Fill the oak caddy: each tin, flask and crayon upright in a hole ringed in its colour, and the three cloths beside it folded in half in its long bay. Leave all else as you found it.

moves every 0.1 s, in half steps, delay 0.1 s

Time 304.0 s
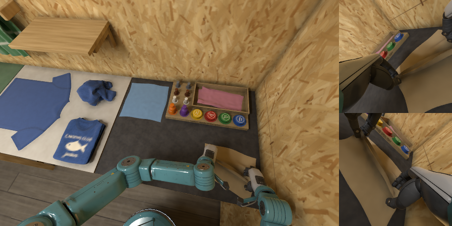C561 R577692270500600498526502597038t515520624i521572625m504574625e560665180 L536686295502600507464507407000t515459623i517445625m505448624e455657275

hold
Ri500505501
R501504503
hold
Ri500505501
Rm501501501
Ri500506501
hold
Ri500506501
R501504503
Rm500502500
R503504507
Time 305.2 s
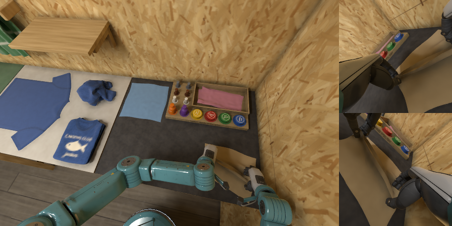C561 R577692270500600498526502597039t515520624i521574626m505574626e559665180 L536686295502600507464507407000t515459623i517445625m505448624e455657275

R504504509m499502500
R503504511i500506500m499500500
R503504514
R505504515m500499500
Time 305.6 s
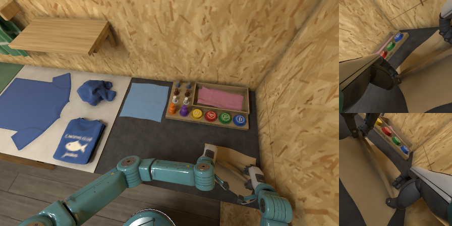C561 R577692272500600498526502597040t515520624i521574625m504575625e559664182 L536686295502600507464507407000t515459623i517445625m505448624e455657275

R505504515
R505504515
R504504517
R505504515
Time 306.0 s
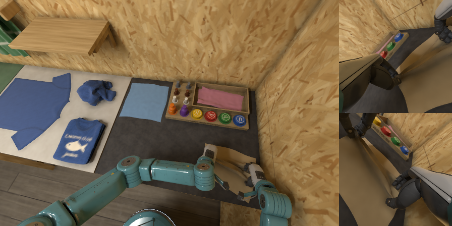C561 R578692275500600498526502597039t515520624i521575625m504574625e559663185 L536686295502600507464507407000t515459623i517445625m505448624e455657275

R504504512i501505501
R504504509i501504501m500501500
R502504508
hold
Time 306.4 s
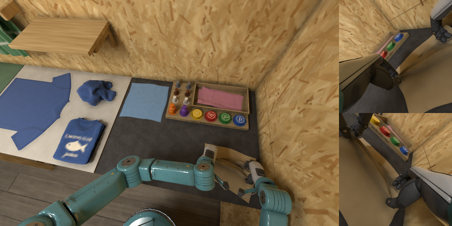C561 R579692277500600498526502597039t515520624i521574625m504574625e558662187 L536686295502600507464507407000t515459623i517445625m505448624e455657275

R500504504
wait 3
Ri500506500
hold
R501504503501500498500
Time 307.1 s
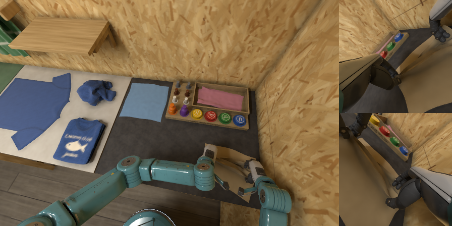C561 R579692278500600498526502597039t515520624i521574625m504574625e558662187 L536686295502600507464507407000t515459623i517445625m505448624e455657275

R501504503504500498500
hold
R500504500502498501500
hold
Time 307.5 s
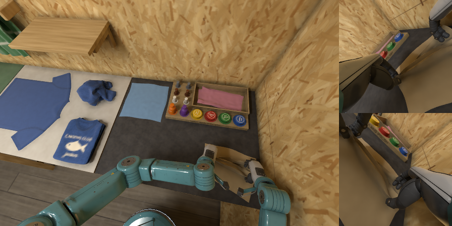C561 R579692278501600500526500597041t515520624i521577625m504574625e558662186 L536686295502600507464507407000t515459623i517445625m505448624e455657275

R500504500500500500500
Rt500504500i500497500m500499500
Rt500508499i500494499m500497499
Rt501511498i500493499
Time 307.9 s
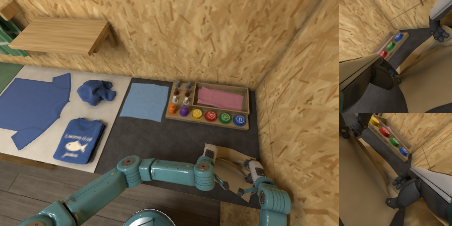C561 R579692278501600500525500597039t515520624i521576625m504573625e558662186 L536686295502600507464507407000t515459623i517445625m505448624e455657275

R498504499t501519496i499488498m500494499
R499504497t502525493i499485497m500492498
R499502494t502520494i499485497m500492498
R498500492503500499500t501513495i500488497m500492498
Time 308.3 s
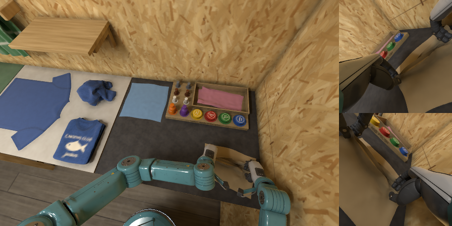C561 R579693277501600500525500597003t517544618i520561622m504565623e558663186 L536686295502600507464507407000t515459623i517445625m505448624e455657275

R497500493t500507498i500492498m500493499
R497500493t500507498i500492498m500494500
R497500493t500508498i500491498m500496500
R500500493t501509497i500489497m500495500
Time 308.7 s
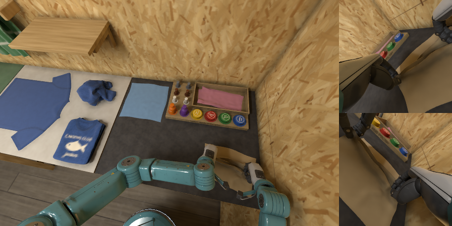C561 R578692276502600502525498597000t517546619i521560623m504559623e558664184 L536686295502600507464507407000t515459623i517445625m505448624e455657275

R499500494t500509497
R499502494t500506498i499491497
R498502496t499503500i499493498m500498500
Rt499499501i500495499m500500501
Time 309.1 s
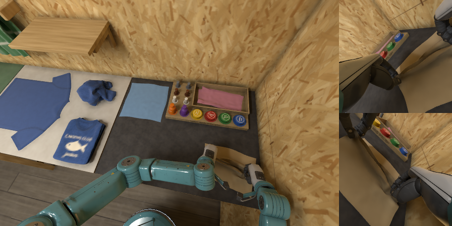C561 R578692275501600502525498597000t517546620i520560624m504556623e559664183 L536686295502600507464507407000t515459623i517445625m505448624e455657275

R499502497t499496502i500497500
Rt499495502i500498500m500501501
Rt499495502i500499500
Rt499496502
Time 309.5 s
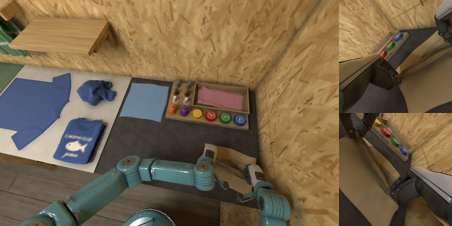C561 R578692275501600502525498597000t516542622i521559625m504557624e559665182 L536686295502600507464507407000t515459623i517445625m505448624e455657275

Rt499496502i500501501
hold
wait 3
R500496500t500496501i500502500m500502501
R502488501503500499500t500489501i501508500m500509501
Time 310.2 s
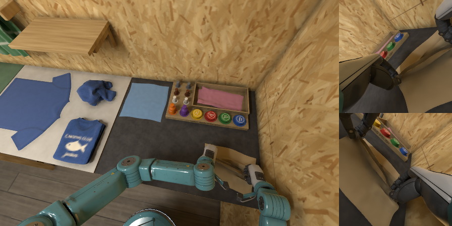C561 R578692275501600502525498597003t516540623i521559625m504557624e559665182 L536686295502600507464507407000t515459623i517445625m505448624e455657275

R501480503t500480501i500516501m500513501
R501478503t500480500i500517500m500517500
R501476506501500498500m500514500 L496502500
R503476511501502498500 L490504496
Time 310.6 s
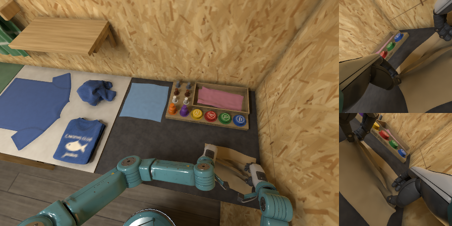C561 R578688275502600503526497597039t515520625i521575626m504573625e559663183 L536686295502600507464507407000t515459623i517445625m505448624e455657275

R503476514503502499500 L486506496
R504478517503502499500 L484508495
R505482515501502498500 L485510493
R503488514 L485510493
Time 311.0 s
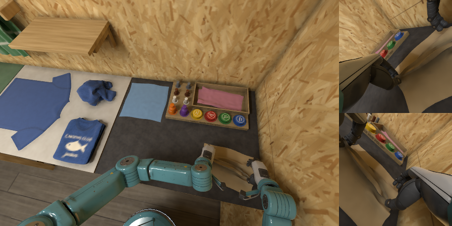C561 R579684278502600504527495596048t515516624i521578625m504578625e560661186 L534687294502600507464507407000t515459623i517445625m505448624e453659275

R504492512500504500500 L487510494
R504496509 L490510496
R501498506 L494506498
R501498503
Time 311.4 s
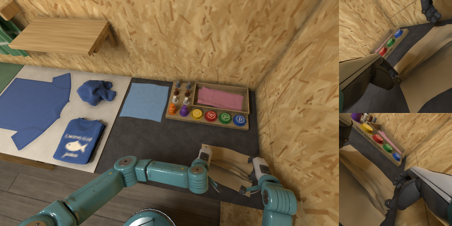C561 R580682280503600504529495596048t515516624i521578625m504579625e559659189 L531689293502600507464507407000t515459623i517445625m505448624e450661276

hold
L500500500
hold
L499500497t503482492i503515494m500503498
L500500493t502499498i503501498m500492500
L499500490t500519502i502484501m500483502
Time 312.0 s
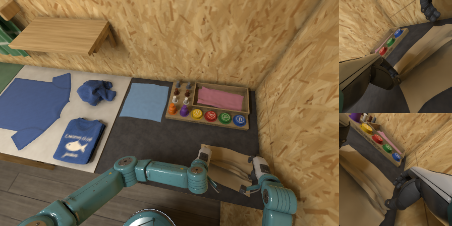C561 R580682280503600504529495596048t515516624i521578625m504579625e559659189 L531689292502600507464507407000t516459623i519445625m504447624e450661275

L497500489t499526502i501478501m500480502
L497500489t499525502i501478501m500485501e501498503
L499500490t500513500i501489500m500489500
L498498492t500504500
